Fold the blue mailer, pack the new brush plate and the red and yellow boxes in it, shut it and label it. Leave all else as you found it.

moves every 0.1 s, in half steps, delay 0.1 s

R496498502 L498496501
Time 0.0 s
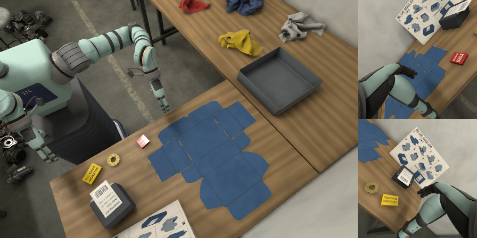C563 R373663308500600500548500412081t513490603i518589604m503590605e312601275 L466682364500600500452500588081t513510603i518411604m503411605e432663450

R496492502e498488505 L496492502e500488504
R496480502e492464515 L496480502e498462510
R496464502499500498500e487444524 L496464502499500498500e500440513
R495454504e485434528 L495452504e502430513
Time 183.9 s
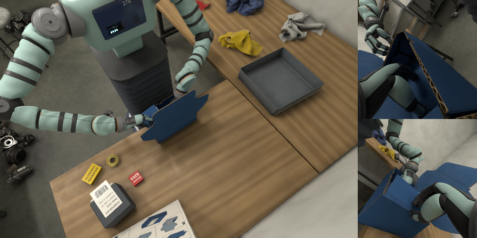C563 R451695344544589512586454524009t511529603i517548603m504553604e351629331 L480714362515596477575504566072t506504603i515419605m503421605e518677454

Rt502500501i500505502m500501501
R502498499t502499501m500501501 Lt507495502
Li502503501
R503500501t501474502i500527503m500519502
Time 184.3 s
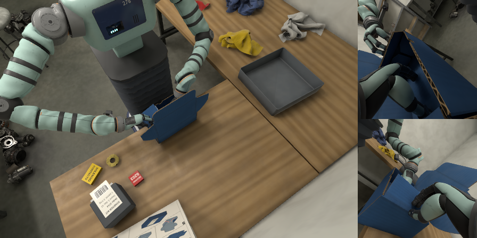C563 R451695344544589512586454524011t513528604i517549604m504555605e351629331 L480714362515596477575504566072t506504603i515419605m503421605e517677454

Rt500473501i500530502m500525500
Lt507495501
R502498499t500491499
Rm500504500
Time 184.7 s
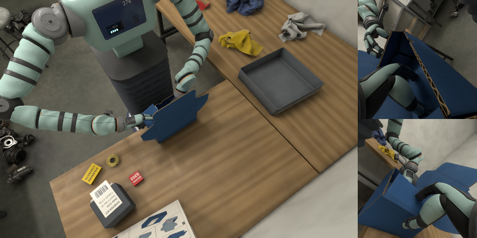C563 R451695344544589512586454524063t513503605i517578606m504579605e351629331 L480714362515596477575504566072t506504603i515418605m503421605e517677454

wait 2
Lt507494502i502504501m500501500
Rt500498500i500502500 Lt507493502i502505501
Rt500496500i500503500m500502500
Rt500495500i500504500 Lt507491502m500501500
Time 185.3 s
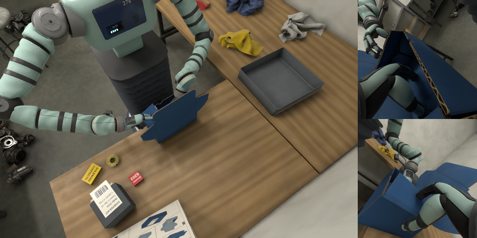C563 R451695344544589512586454524067t513501605i517579606m504580605e351629331 L480714362515596477575504566072t506504603i515418605m503421605e517677454

Lt507490502i502506501
hold
Lt507491502
Ri501501500
Ri501501499 Lt507492502i502505501
hold
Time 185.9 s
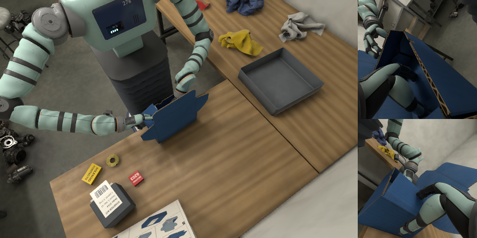C563 R451695344544589512586454524074t513496605i518583606m504582605e351629331 L480714362515596477575504566071t506504603i515419605m503422605e517677454

hold
hold
Lt507491502
Ri500499501m500501500 Li502506501
R501498502
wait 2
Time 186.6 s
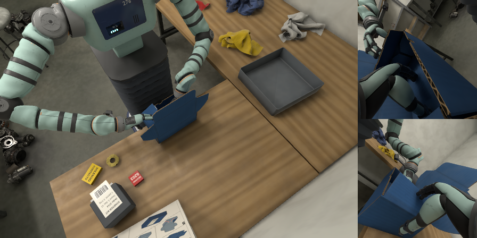C563 R451695344544589512586454524074t513496605i518583606m503583605e351629331 L480714362515596477575504566071t506504603i515419605m503422605e517677454

R511506508501496502500m500499500
R520514514500492500500t500504501i500498501
R520516510496490497500t500516501i500490501m500494500
R515514504491490495500t501522501i500486501m500493500
